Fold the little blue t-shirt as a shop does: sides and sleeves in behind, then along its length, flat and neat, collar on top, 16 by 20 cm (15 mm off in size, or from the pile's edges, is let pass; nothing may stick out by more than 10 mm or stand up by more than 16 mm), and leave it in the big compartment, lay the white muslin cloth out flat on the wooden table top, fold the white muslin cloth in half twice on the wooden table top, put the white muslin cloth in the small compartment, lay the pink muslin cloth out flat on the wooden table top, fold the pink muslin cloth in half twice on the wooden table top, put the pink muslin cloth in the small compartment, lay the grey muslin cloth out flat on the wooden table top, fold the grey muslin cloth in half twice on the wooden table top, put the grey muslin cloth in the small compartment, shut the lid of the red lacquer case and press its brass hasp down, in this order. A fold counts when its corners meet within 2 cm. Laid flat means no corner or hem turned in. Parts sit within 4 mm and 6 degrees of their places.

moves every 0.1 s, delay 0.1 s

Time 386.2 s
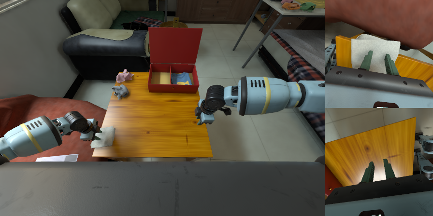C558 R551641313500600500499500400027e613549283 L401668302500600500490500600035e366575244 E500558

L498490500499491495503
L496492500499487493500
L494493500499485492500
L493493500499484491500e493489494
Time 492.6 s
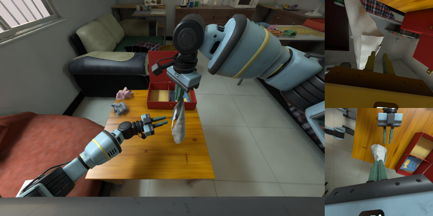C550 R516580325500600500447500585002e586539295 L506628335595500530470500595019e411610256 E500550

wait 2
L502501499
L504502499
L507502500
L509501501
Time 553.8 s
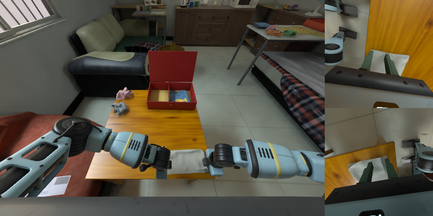C550 R560671282499600501500501400034e624578259 L500670281504600501501499600033e429583288 E500550

R500510500 L500510500
R500507500 L500507501
L500504500
hold
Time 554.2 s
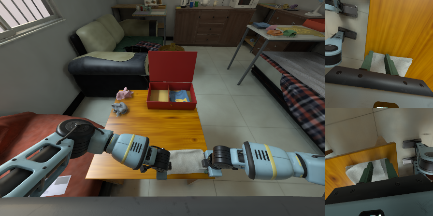C550 R560674282499600502500502400034e624579259 L500673281504600501501499600033e430584288 E500550

hold
R500502499500500500497 L499502499500500500497
R500502498500500500492 L500502498500500500494
R500502497 L500502498
R500502497499500500497 L500502498500500500497
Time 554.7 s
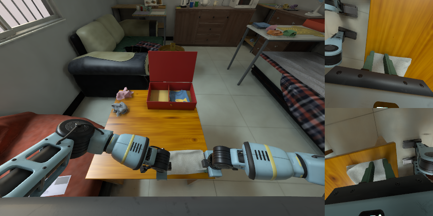C550 R560674282499600502500502400027e624580259 L500673281504600501501499600027e430584287 E500550

R501502497 L499502497
R501502497500500500497 L499502497500500500496
R501502496
L500502498
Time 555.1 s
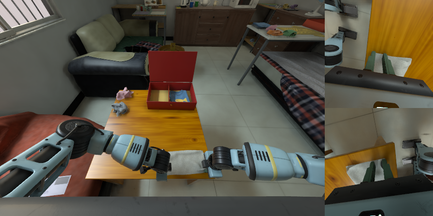C550 R560674281498600502500502400021e624580258 L500673280504600502501498600020e429584287 E500550

hold
R500502498
hold
hold
R501502498500500500500 L499502499501500500500
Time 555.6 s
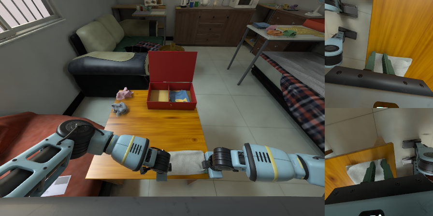C550 R560674281499600502500502400021e624580258 L500673280504600502501498600020e430584287 E500550

R501502498501500500500 L499502499502500500500
R500502498502500500500 L499502499502500500500
R500502499502500500500 L500502499502500500500
R501502499502500500500 L500502499502500501500
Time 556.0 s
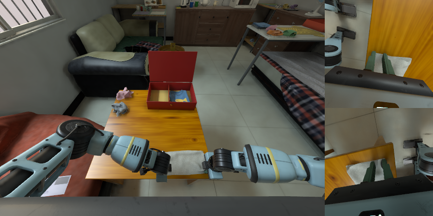C550 R560674280498600505500505400021e624580257 L500673280504600505501495600020e429584287 E500550

R501502499502500500500 L499502499502500501500
R501502499502500500500 L499502499502500500500
R501502499502501500500 L499502499502500500500
R501502499502501500500 L499502499503500500500
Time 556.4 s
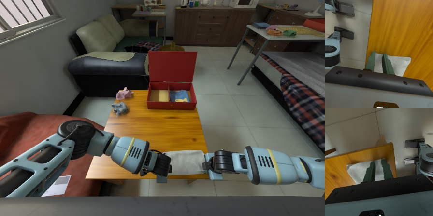C550 R560674280498600508500508400021e625580256 L500673279504600508501492600020e430585287 E500550

R501502499502500500500
R501502499503500500500 L499502499502500500500
L499502499502500500500
R501502499501500500500
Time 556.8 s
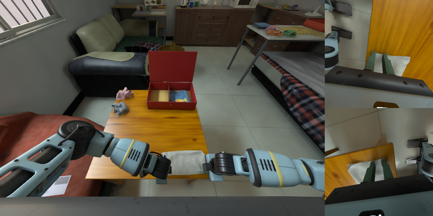C550 R560674280498599512499512401021e625580256 L500673279504599512501488599020e430585287 E500550

hold
hold
R501499499 L499499499
R501496499500500500503 L499495499
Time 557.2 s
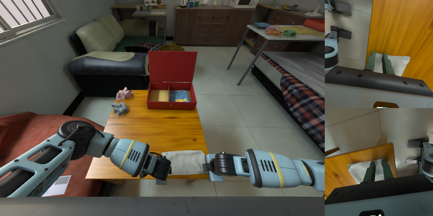C550 R560673280498599512499512401021e626580255 L500673279504599512501488599020e430585287 E500550

R500491500 L500489500
R499488501499500500510 L500485501499500499500
R497489503497500500500 L498484503497500498500
R495490507496500500510 L495485505496500497500e487487506
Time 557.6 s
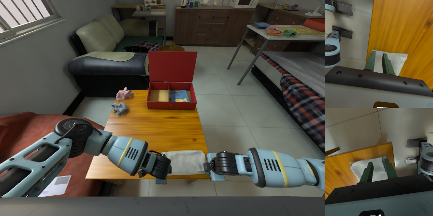C550 R559669280498599510499510400033e626578256 L500667280505599510501490600020e427582288 E500550

R492491511496500500500 L494485507496500496500
R488493513495500500508 L492486509496500496500
R486494515495500500500 L490488511496500496500
R486496517496500500504e485499519 L489490512496500497500
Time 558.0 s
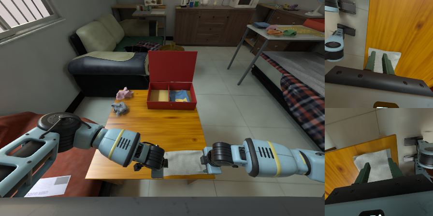C550 R555665286498600503499503400051e622578262 L496661283511599504500496600020e419576290 E500550

R488498514497500500500 L491492510496500498500
R491499510 L494496507497500498500
R496500505499500500500 L496499504
R499500502
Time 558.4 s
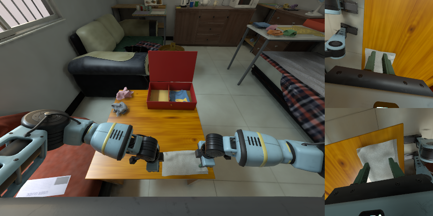C550 R551665291498600500499500400055e618578266 L493658287514599500500500600020e414574289 E500550

hold
hold
R500501500 L495497501
R500502499 L488495502500500499500
R499504499 L479492505500500498500
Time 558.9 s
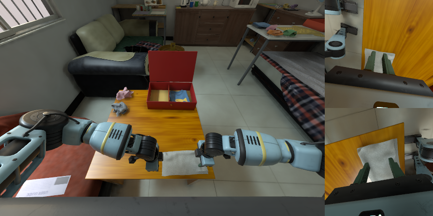C550 R551665291498600500499500400055e618578267 L491657287514599500500500600020e411572289 E500550

R499505499 L472489507500500497500
R499505498 L467488507500500497500e465483490
R499506498 L466488507500500497500
R499506499 L466489507500500497500
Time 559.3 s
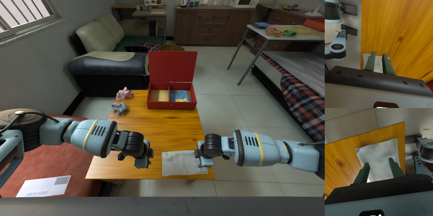C550 R551667290498600500499500400055e617579266 L479653290519598500500500600020e397566285 E500550

R499505499 L466490507500500497500
R499504499 L465490507500500497500
R499504499 L465490506500500497500
R499504500 L465490506500500496500
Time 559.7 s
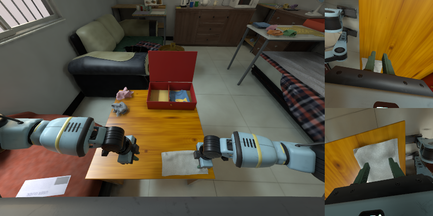C550 R550670290498600500499500400055e617580266 L464648293523597500500500600020e382560275 E500550

R500505500 L465491506499501496500e472484476
R500504500 L465491506500500496500
R500504500 L465492506500500496500
R500504500 L464493505500500495500
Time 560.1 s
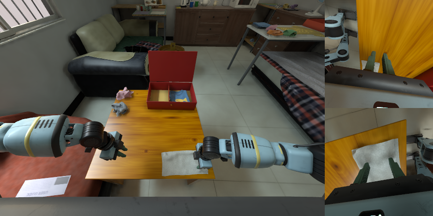C550 R550671290498600500499500400055e616581266 L448644295529596500500500600020e370554264 E500550

R500504500 L464493506500500495500
R500503500 L464493506500500495500
R500503500 L465493505500500496500
R500503500 L465494504500500496500
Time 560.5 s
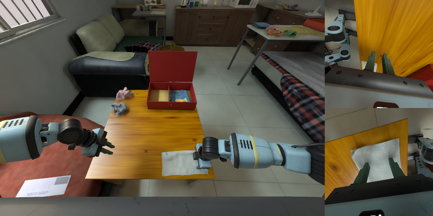C550 R550673290498600500499500400055e615582266 L432641298537593500500500600020e362552251 E500550

R500503500 L468495504500500496500
L475496503500500497500
R500501500 L483498502499500498500e497496493
L491500501
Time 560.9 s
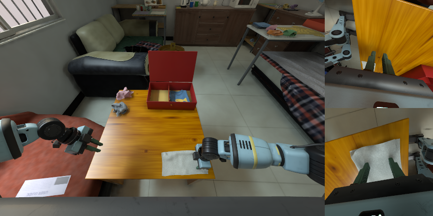C550 R550674290498600500499500400055e615582266 L420638299542591500500500600020e359550244 E500550

hold
L500500500
hold
R501501500
R503501500
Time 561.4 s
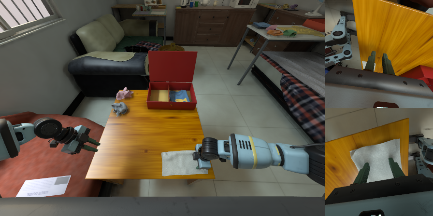C550 R550674290498600500499500400055e615583266 L418638300542591499500501600020e359550244 E500550

R505501500
R508501500
R511501500
R512501500
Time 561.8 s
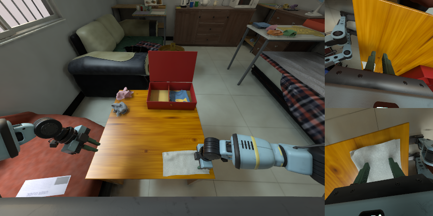C550 R553674290498600500500500400055e617582265 L418638300542591499500500600020e359550244 E500550

R513501500
R513501500
R513501499
R514501499
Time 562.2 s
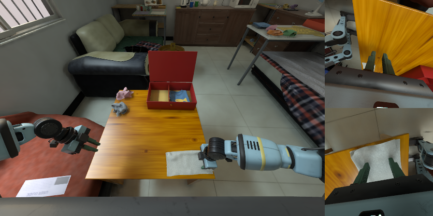C550 R558674290498600500499500400055e620580262 L418638300542591499500500600020e359550244 E500550

R513501500
R513501500
R512501500
R509501500
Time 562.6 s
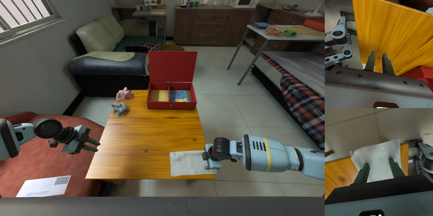C550 R564674289498600500500500400055e623578260 L418638300542591499500500600020e359550244 E500550

R507501500
hold
hold
hold
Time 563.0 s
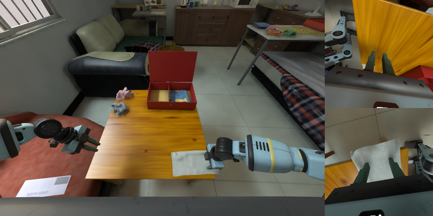C550 R565674289498600500500500400055e624578259 L418638300542591499500500600020e359550244 E500550

R501496500500502501500
R501489500500505503500
R502483500500509505500e510488494
R502482500499512506500
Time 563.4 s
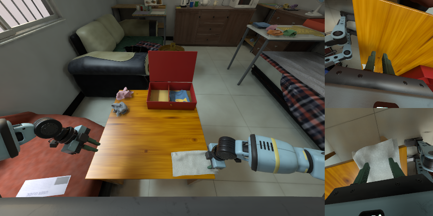C550 R566670289494600500492499400055e627575257 L418638300542591499500500600020e359550244 E500550

R504486500497513508500
R505491500496513509500
R507493500496513509500
R508495500495513510497
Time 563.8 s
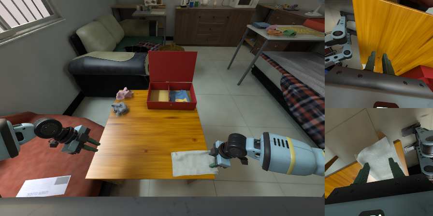C550 R568665289482598497473492404055e632571252 L418638300542591499500500600020e359550244 E500550

R509496500495513510500
R509496500495512509500
R510496500496512509500
R510496499496513510500
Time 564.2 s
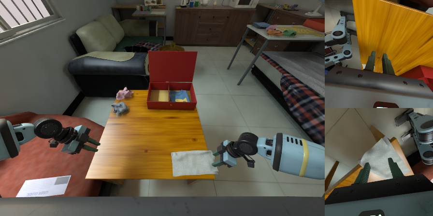C550 R572663289467594495457480412052e636568247 L418638300542591499500501600020e359550244 E500550

R511497499495513510500
R511498500495513509500
R510499500496512509500
R508498500496512510497
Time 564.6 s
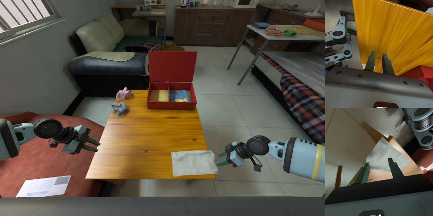C550 R577662289453588496444467424052e638566241 L418638300542591499500501600020e359550244 E500550

R507499499496513510497
R507500499495513509500
R506500500493511509500
R505500501492510510500
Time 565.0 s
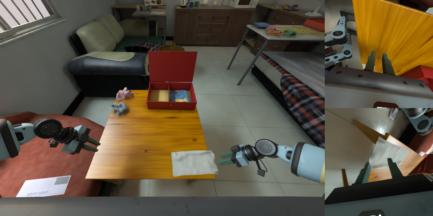C550 R580662288441581499437453439049e639567238 L418638300542591499500500600020e359550244 E500550

R504502500491509510500
R503502500491509510500
R503503500491509510500
R504504500491509510500e497507502
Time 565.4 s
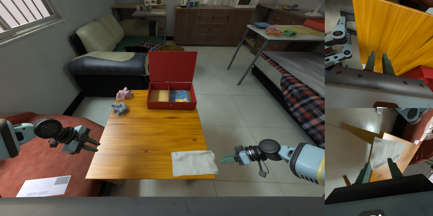C550 R581663288429571498437436455049e638570237 L418638300542591499500500600020e359550244 E500550

R504505499491509510500
R504505500491510510500
R503506500491509510500
R502506500491509510500e493517497
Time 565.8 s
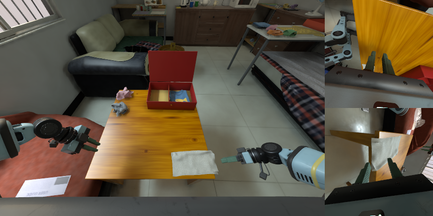C550 R583665288419559500443422474049e636575238 L418638300542591499500500600020e359550244 E500550

R502507500491509510500e492519494
R502508499491509510500e491520495
R501507499492509509500e492518495
R499508499493507507500e491517495
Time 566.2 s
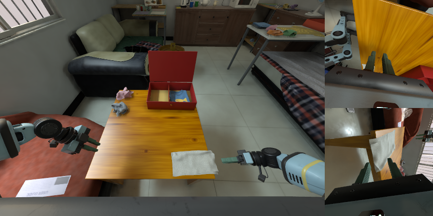C550 R583668287412547505453412493049e633583236 L418638300542591499500500600020e359550244 E500550

R490510499495504504500e491517496
R482510500e492515496
R482508500e494511497
R486506499e495508498
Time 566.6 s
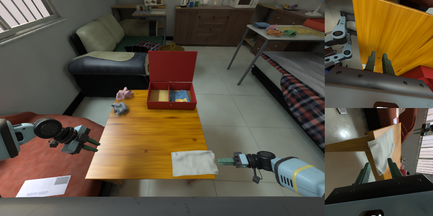C550 R578672287410544506456410499049e629589234 L418638300542591499500501600020e359550244 E500550

R492503500
hold
hold
hold
R498501499
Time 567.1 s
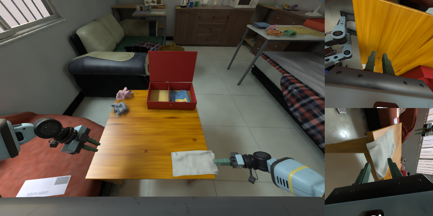C550 R575673287410544506456410498049e629590234 L418638300542591499500501600020e359550244 E500550

R496501498
R492502497e498505494
R491502497
R492502496
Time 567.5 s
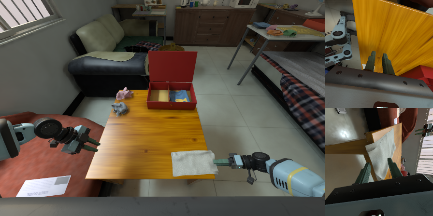C550 R572674286410544506456410498049e628592232 L418638300542591499500501600020e359550244 E500550

R495501498
R497501498e498504496
Re498504496
hold
